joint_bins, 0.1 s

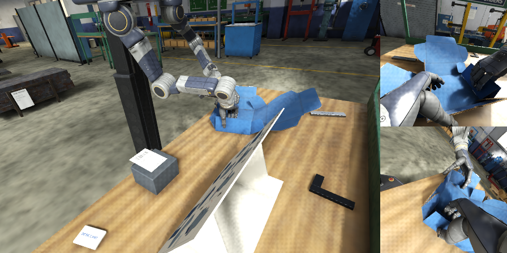R joints -27 27 39 71 16 -100 -101, 453 -102 38, 1 -7 -100, -8 99 -7, 37, tips 16 32 124, 21 83 125, 4 84 125, -12 81 122, -27 81 109. L joints 79 48 -135 97 -25 -13 122, 416 79 59, 11 -69 -71, -99 -9 -7, 89, tips 15 10 124, 21 -96 126, 4 -92 125, -12 -93 121, -28 -92 108. Torso joints 676. Base. Camera 639 -867 521, -37 77 -53, 92 39 -8

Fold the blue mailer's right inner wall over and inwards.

129 128 128 127 129 127 126 48 128 128 128 128 127 128 128 128 128 128 128 128 128 128 128 128 128 128 128 128 128 128 232 128 128 128 128 128 128 128 128 128 128 128 128 128 128 128 128 128 128 128
